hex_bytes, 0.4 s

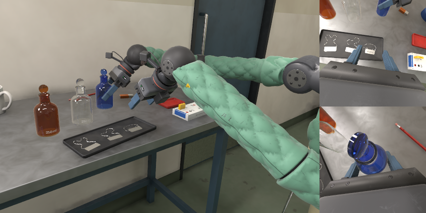R -211 323 969, -63 74 -26, -38 0 93, 69. L -43 268 739, -46 71 54, 76 0 65, 60. Camera 376, 2 35 94, 100 -5 0

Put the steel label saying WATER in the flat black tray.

8047FC8028008008006C9879802694800800800738
